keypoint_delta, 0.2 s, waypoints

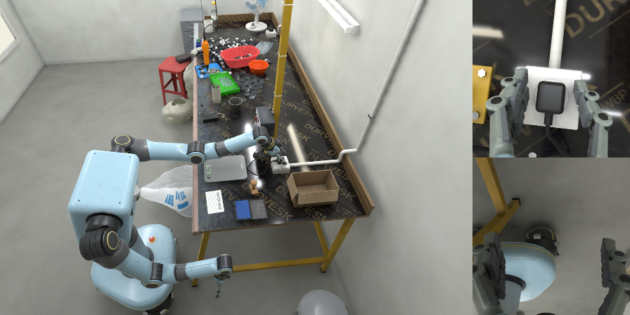R -123 1433 495, -24 97 -2, 10 0 -100, 104. L 226 1052 984, 56 82 13, 17 4 -98, 55. Camera 1871, -1 73 69, 100 1 0

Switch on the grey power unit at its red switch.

R500500500 L486495497499500499500500499
